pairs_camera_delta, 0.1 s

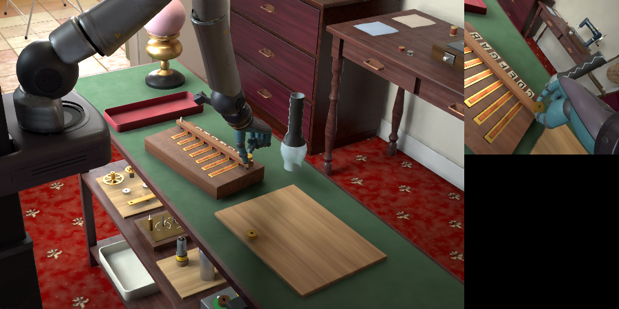R 40 1 1681, -1 86 51, 57 -41 71, 8, tips 10 30 124, 20 62 125, 6 44 73, -10 41 65, -21 40 59. Base. Camera 940, 2 -86 -51

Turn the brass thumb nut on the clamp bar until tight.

position x=-1 y=+0 z=+0 grip=-8 thumb thumb_x=+8 thumb_y=+12 thumb_z=-3 index index_x=-3 index_y=-11 index_z=-3 middle middle_x=+0 middle_y=+0 middle_z=+0 ring ring_x=+0 ring_y=+0 ring_z=-1 little little_x=+0 little_y=+0 little_z=+0 | base forward=+0 left=+0 turn_left=+0.0
